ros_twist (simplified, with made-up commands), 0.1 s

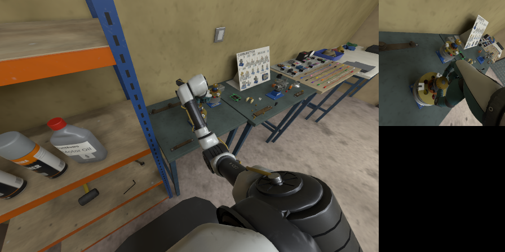R 544 -407 145, 3 3 -100, 55 -84 -1, 22, tips 15 21 107, 17 72 108, 7 45 63, -10 43 56, -22 42 51. Base. Head -31 46. Camera 75 -46 611, 57 -36 -73, -52 -85 1

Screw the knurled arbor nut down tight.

twist: {linear: {x: 0.002, y: -0.010, z: 0.004}, angular: {x: -0.31, y: 0.21, z: 1.97}}
gripper: {position: 0.022}
thumb: {thumb_x: 0.000, thumb_y: 0.000, thumb_z: 0.000}
index: {index_x: 0.000, index_y: 0.000, index_z: 0.000}
middle: {middle_x: 0.000, middle_y: -0.007, middle_z: 0.020}
ring: {ring_x: 0.000, ring_y: -0.003, ring_z: 0.019}
little: {little_x: 0.005, little_y: -0.003, little_z: 0.014}
cmd_vel: {linear: {x: 0.000, y: 0.000}, angular: {z: 0.00}}
head: {pan: 0.00, tilt: 0.00}
